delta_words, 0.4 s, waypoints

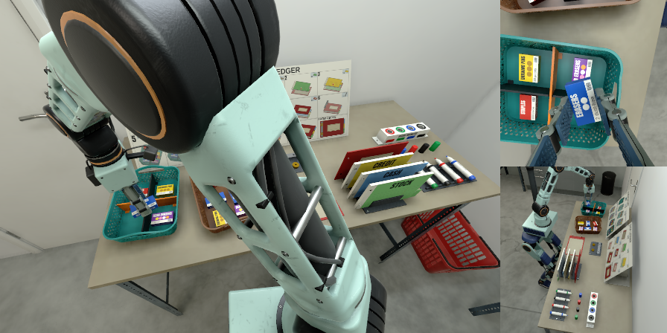R -291 498 305, 1 100 -1, 53 -1 -84, 35. Base. Camera 616, 0 75 66, 100 0 0

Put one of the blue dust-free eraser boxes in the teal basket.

R left 59 down 11 near 4 tipaway 1 cw 21 close 2 B500500500
